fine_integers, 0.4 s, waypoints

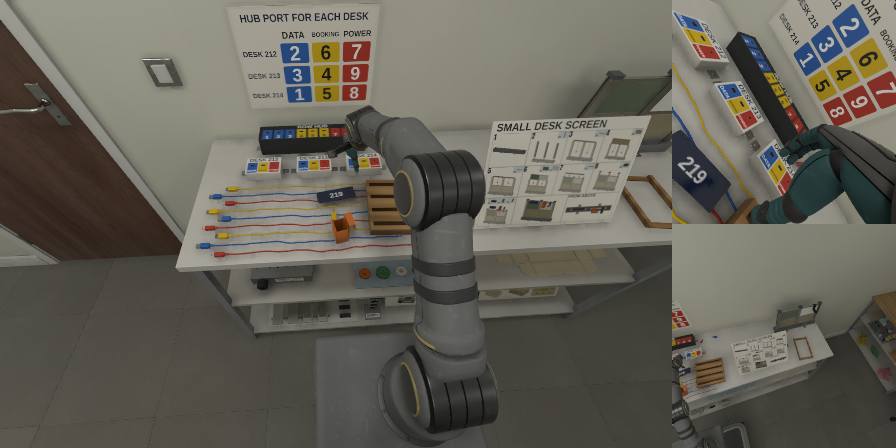R 640 66 144, 2 -15 -99, 99 16 0, 60, tips 12 3 105, 18 76 106, 4 75 105. Base. Camera 13 154 694, 59 -4 -81, -6 -100 0
63991,6632,14408,19686,23023,-1497,5963,1243,317,10473,1765,7553,10592,371,7528,10535,0,0,0

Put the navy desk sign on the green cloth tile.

62569,11591,6566,20435,24428,-885,5961,1248,314,10473,1762,7573,10591,375,7548,10537,-1,12,0
